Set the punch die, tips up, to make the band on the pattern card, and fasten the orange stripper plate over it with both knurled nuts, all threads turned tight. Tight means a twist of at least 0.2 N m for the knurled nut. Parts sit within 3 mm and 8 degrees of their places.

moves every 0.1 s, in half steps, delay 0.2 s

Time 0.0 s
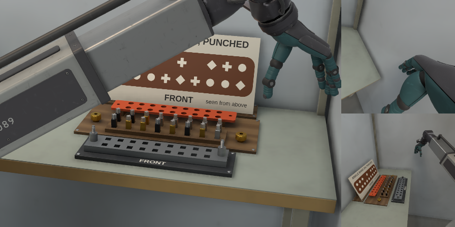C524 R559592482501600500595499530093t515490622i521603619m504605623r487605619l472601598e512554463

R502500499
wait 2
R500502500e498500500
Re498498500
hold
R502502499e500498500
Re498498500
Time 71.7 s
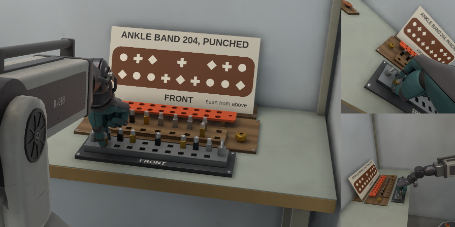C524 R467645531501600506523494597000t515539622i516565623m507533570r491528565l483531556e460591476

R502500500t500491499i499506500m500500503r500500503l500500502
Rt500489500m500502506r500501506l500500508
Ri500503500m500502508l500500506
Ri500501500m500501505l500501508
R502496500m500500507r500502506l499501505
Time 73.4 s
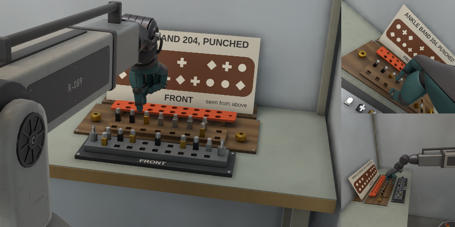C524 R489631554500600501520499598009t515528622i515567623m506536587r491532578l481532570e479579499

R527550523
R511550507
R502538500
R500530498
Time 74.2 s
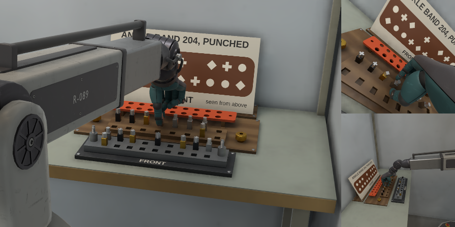C524 R498645563500600500520500598009t515528622i515567623m506536587r491532578l481532570e489591511

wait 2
Rt500501500i500501500
Rt500505500i500498500
hold
Rt500505500i500497500
Rt500504500i501496500
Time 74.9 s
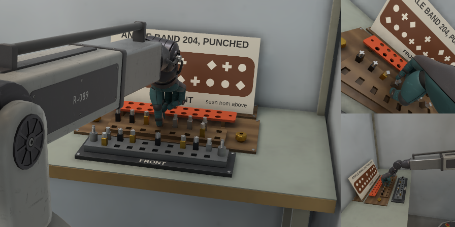C524 R498645563500600500520500598006t515530622i515567623m506536587r491532578l481532570e489592511

Rt500504500i501495499
Rt500504500i501495499
Rt500504500
Rt500500499i499506501
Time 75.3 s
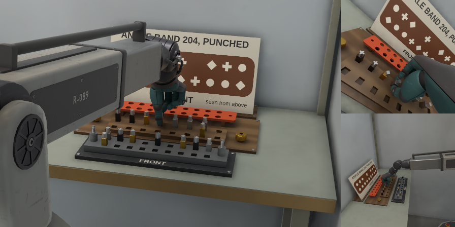C524 R498645563500600500520500598000t515535622i516562622m506536587r491532578l481532570e489592511

Rt500504498i499502500m500499499r500499499l501500500
Rt500508496i500496499m500498496r501499496l501499497
Rt501511496i501490498m500498496l502499496
R502498500m500498496r500499496
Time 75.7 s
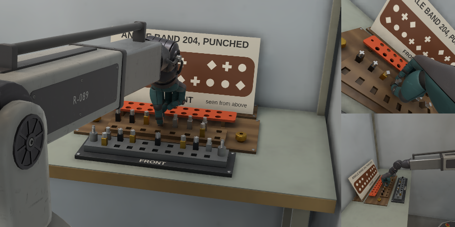C524 R498645563500600500520500598000t515538621i516564622m506536586r491531578l482532570e489592511

R502488500m500498496r500499496l502500496
R502474500m500498496r500499496l501499496
R502452499t501509497i501491498m500499496r500499496l501499496
R499438496t501510497m500499496r500499496l501499496
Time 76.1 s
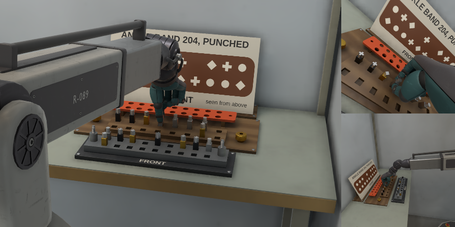C524 R498643564500600501520500598000t516540621i516562622m506534582r492530573l483531564e489591511

R487434478i502490498m500499496r500499496l501500497
R470442455500500500500t501511497m500499496r500499496l500500497
R454464435502502499500t501511496i502489497m501499496r500499496
R445488423t501513495m501499496r500500496l500501498
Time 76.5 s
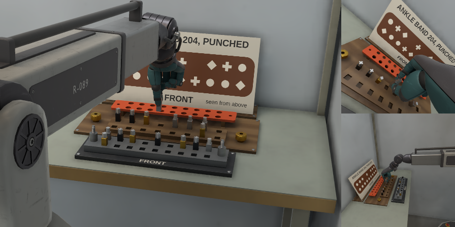C524 R496631560500600501520499598000t516540621i516562622m506533578r492529569l484530559e488581509

R444498420502504500500m500499496
R442500418504504501500
R444508420t502512496m500500497r500501497
R446520427
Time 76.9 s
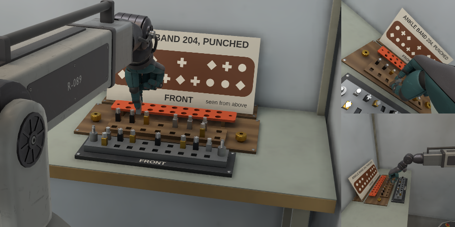C524 R484628544501600503522497597000t515540621i516562622m507532573r492528565l483531557e476577492

R467536451
R487548478
R499546496
R502534500
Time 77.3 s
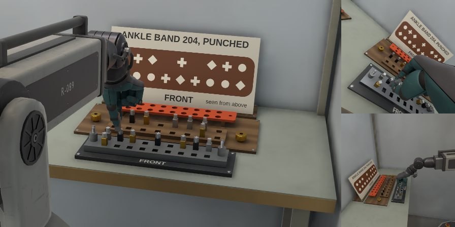C524 R474633530501600504522496597000t516541622i516563622m507532571r492529564l483531556e466580476

R502518500
hold
hold
hold
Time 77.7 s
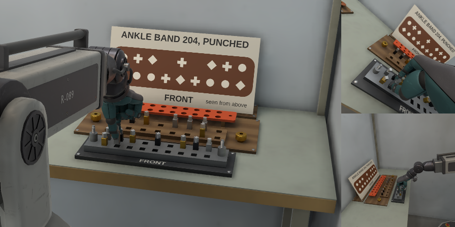C524 R474640530501600504522496597000t516541622i516563622m507532571r492529564l483531556e466586476

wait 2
R505502497
R505506495
R503508497
R502508499
R502508500
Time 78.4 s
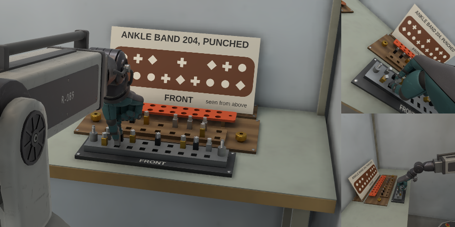C524 R474640530501600504522496597000t516541622i516563622m507532571r492529564l483531556e466587476

R502510500
R502510500
R502508500
R502508500
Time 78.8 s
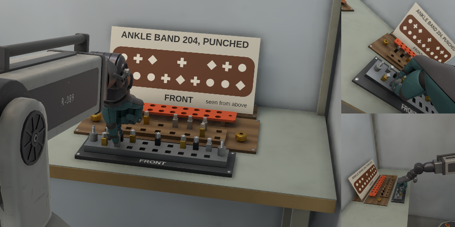C524 R474642530501600504522496597000t516541622i516563622m507532571r492529564l483531556e466589476

R504508501
R504506501
hold
R502500499
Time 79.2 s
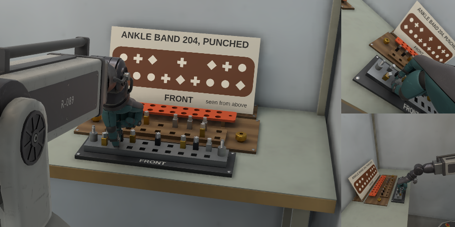C524 R474644530501600504522496597000t516541622i516563622m507532571r492529564l483531556e466590476

hold
hold
hold
Rt501507497i500493499m500500499r500500499
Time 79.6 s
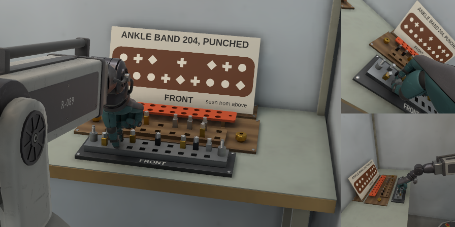C524 R474644530501600504522496597000t516541622i516563622m507532571r492529564l483531556e466590476

Rt500501500i500499500m500500499r500500499
Rt500499500i501500500m500500501r499500500
Ri501500500m500500501r499500500
Rt500499500i500501500r500500499
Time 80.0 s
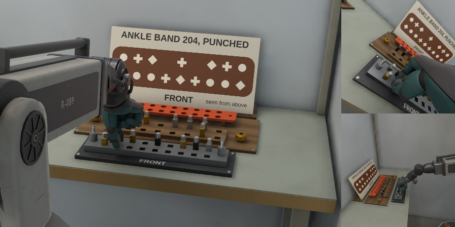C524 R474644530501600504522496597000t516540622i516564623m507532571r492529564l483531556e466590476

Rt500499500r500500499
Rt500496500i500503500
R502500500t500497500
Rr500500501l500500501
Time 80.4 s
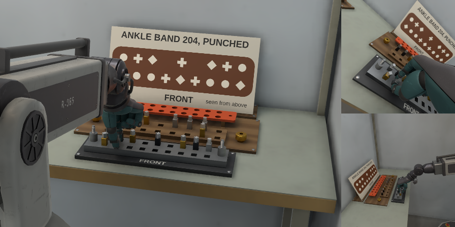C524 R475644530501600504522496597000t516539622i516565623m507532572r492529564l483531556e467590476

Rt500495500i499503500m500501503r500500505l500500502
R502498500t500495500
R502496500m500501503l500500502
R502484500i499502500m500501503r500501503l500500506
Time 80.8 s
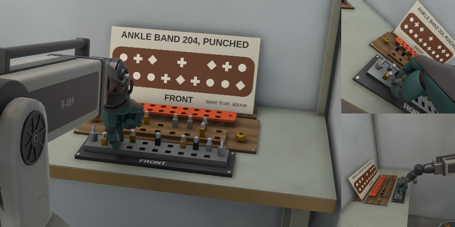C524 R474644530501600504522496597002t516534622i516568623m507533573r492529567l483531558e466590476

R504458501i500502500m500501503
R512442509t500498500i500502500m500501503r500501503l500500505
R534444531498500500500t500497500i500501500m499501503r499501503
R555456553m499501503r499501503l500500502
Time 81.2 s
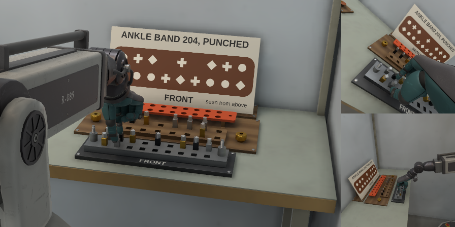C524 R475638530501600504522496597006t515531622i516570623m507534577r492530571l483531563e466587475

R572478567498498501500t500498500i500499500m500501503r499501503l499501504
R579494573498496501500m500501503r500501503
R580500575i500498500m500501503
R580502575498498500500i499497500m500501503r500500502l500501502
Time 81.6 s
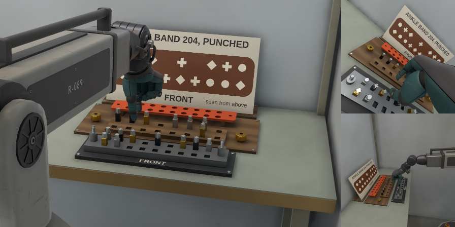C524 R487630542500600502521498598010t515528622i516571623m507535580r491531575l482532567e476579486

R578506575l501500503
R569518564m500500502
R544540540m500500502
R521552515
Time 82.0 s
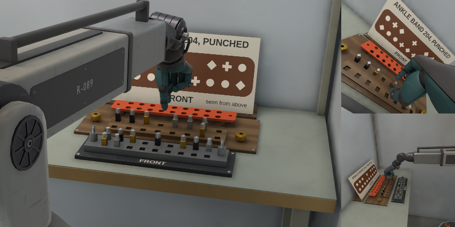C524 R503631558500600500520500598009t515528622i515568623m507536584r491531578l482532570e491579505

R507546504m500500502
R500536498
R500528498
R500522498
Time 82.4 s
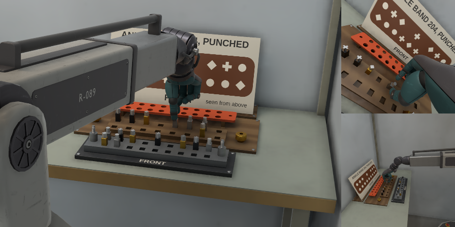C524 R507641562500600500520500598009t515528622i515567623m507536586r491531579l482532570e497588510

R502512499
R502504500
R502500500
hold
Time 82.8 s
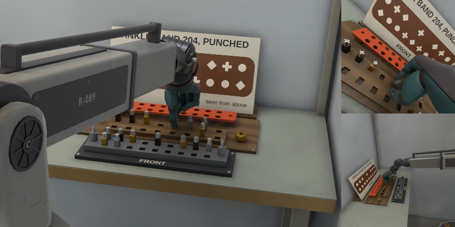C524 R507645562500600500520499598009t515528622i515567623m507536587r491531579l482532570e496592510

hold
Rt500501500i500502500
Rt500504500i500499500
Rt500505500i500498500
Rt500505500
Rt500504500i501498500
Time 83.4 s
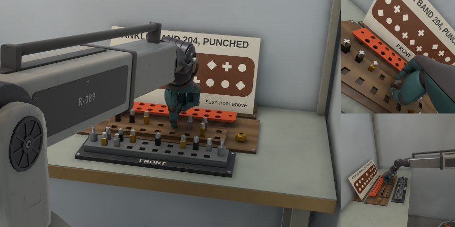C524 R507645562500600501520499598007t515530622i515568623m507536587r491531579l482532570e496592510

Rt500504500i501497500
Rt499504500i500497500
Rt500504500i500497500
Rt500504500i500496499
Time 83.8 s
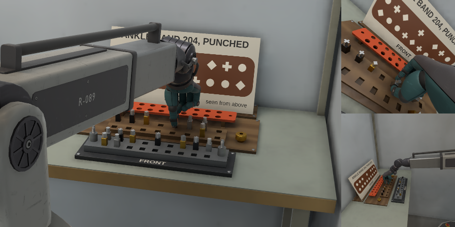C524 R507645562500600501520499598000t515535622i516564623m507536587r491531579l482532570e496592510

Rt500504500i501495499
Rt500502499i500498500
Rt501507497i501495499m500499498r500499497l500500499
Rt501511495i501490498m500498496r500499496l501499497
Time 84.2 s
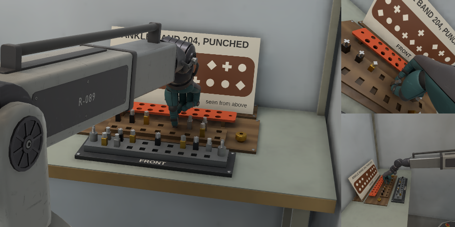C524 R507645562500600501520499598000t515537623i516562622m507536587r491531579l482532570e496592510

Rt501512495i502488497m500498496r500499496l502499496
Rm500498496r500499496l502500496
R502490499t501512495i502488497m500498496r500499496l502500496
R502476500m500498496r500499496l501499496
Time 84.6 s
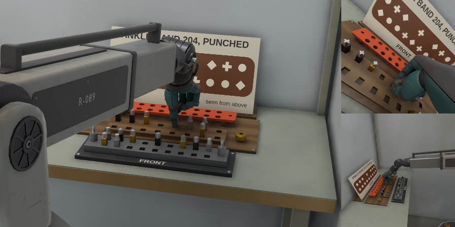C524 R507645562500600501520499598000t515539622i516561622m507535584r492530575l483531567e496592510

R502454500m500498496r500499496l501499496
R499436498m500499496r500499496l500499496
R486432480m500499496r500499496
R469440457m500499496r500499496l500500498
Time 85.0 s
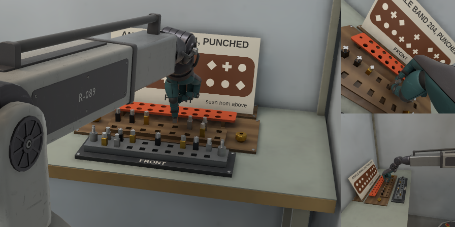C524 R507638562500600501520499598000t515538622i516560622m506533580r492529571l484530561e496587510

R454462437502502500500m500499496r500499496l500501499
R443486424m501499496r500500496l500501499
R437498421502502500500m501499496l500501499
R438502419502504500500
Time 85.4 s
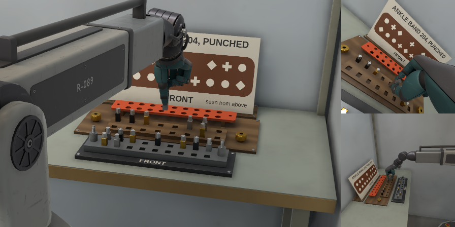C524 R499627551501600502521498598000t515538622i516560622m506532576r492528567l483530558e490577501

R439508421502504500500m500500497r500501497
R442518426
R459534449
R482546475t502513495m500501498
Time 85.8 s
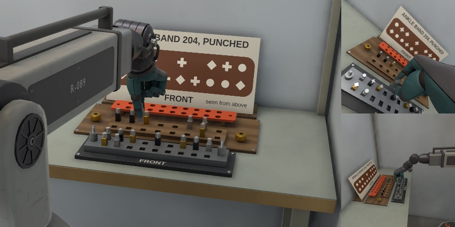C524 R486629534501600504523496597000t515538622i516560622m507532572r492529565l483531557e477577482

R498546493
R502536500
R504520501
hold
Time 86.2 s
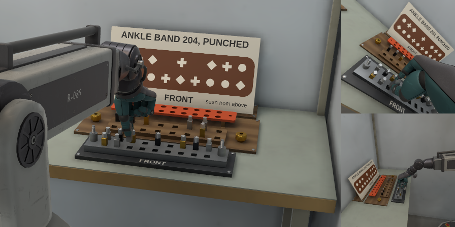C524 R481638529501600504523496597000t515538622i516560622m507533570r492529564l483531556e472584475

hold
R502500500
hold
R502502500
R502506500
R502510500
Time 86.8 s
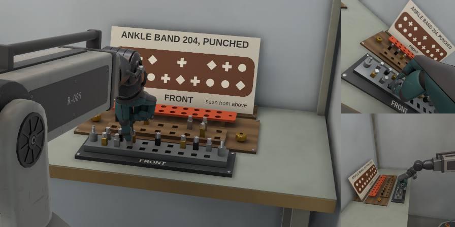C524 R481639529501600503523497597000t515538622i516560622m507533570r492529564l483531556e472586475

R504510501
R504508501
R502508500
R502508500
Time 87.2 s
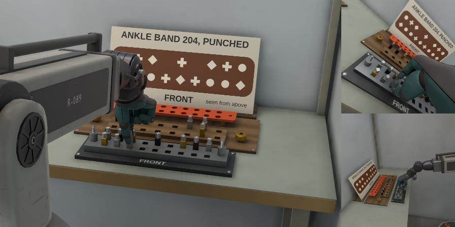C524 R482642529501600503523497597000t515538622i516560622m507533570r492529564l483531556e472588475

R502508500
R502508499
R502510499
R502508500
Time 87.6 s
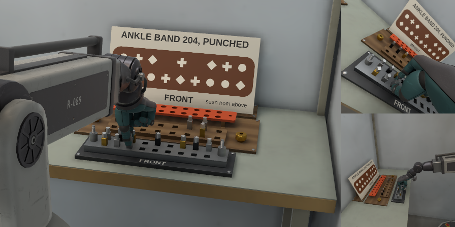C524 R481643529501600503523497597000t515538622i516560622m507533570r492529564l483531556e472589476

R502504500
hold
hold
Rt502512496i501490498
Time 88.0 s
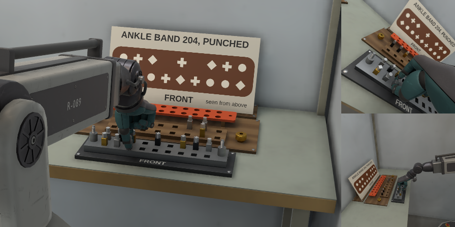C524 R481645529501600503523497597000t515538622i516560622m507533570r492529564l483531556e472590475

Rt501506498i500495499r500500499
Rt500499500i501500500r500500499
Ri500501500r499500500
Rr499500500
Rt500499500i499501500r500500499
Ri500501500r500500499
Rt500494500i499505501m500500502r500500501l500500502
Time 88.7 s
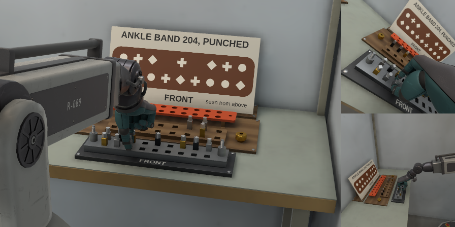C524 R481645529501600503523497597000t515537622i516562622m507533570r492529565l483531557e472591475

Rt500492500i499506501m500500506r500501505l500500506
Rm500500509r500501506l500500505
Ri500501500m499501507l500501508
Rm499501504r499501503l500500504
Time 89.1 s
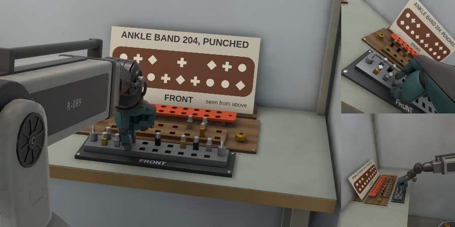C524 R481645529501600503523497597004t515530622i515567623m507533574r492529568l482531560e472591475

Rm500501503r499501503
R502498500m500501503r500501503l500501502
R502494499i499502500m500501503r500501503l500501502
R503478497m500501503r500501503l500501502
R502458499m500501503r500500503l500501505
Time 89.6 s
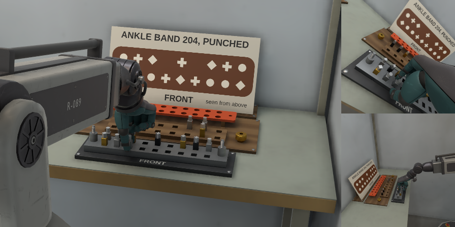C524 R481644529501600503523497597007t515528622i515566623m507534581r491531574l482531565e472590475

R502444515m500501503
R502442542500498500500m499501503
R502458568i500499500
R501482589498496501500m500501501
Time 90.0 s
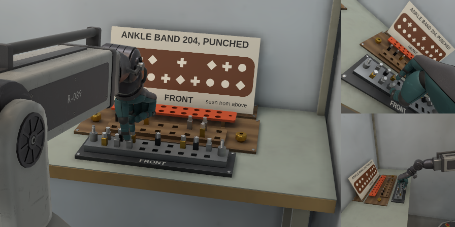C524 R481636530501600503523497597008t515528622i515568623m507535585r492531578l482532570e472584476

R500496599
R502500601498496501500
R501508595
R502520591
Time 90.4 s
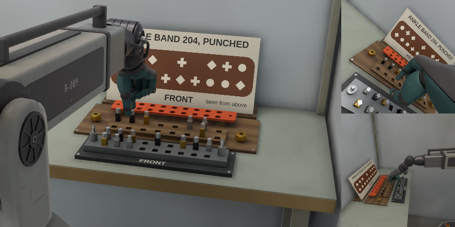C524 R481630547500600502521498598008t515528622i515567623m506536586r492531578l482532570e473579494

R500532566
R501542531
R502542507
R504538499500500500500
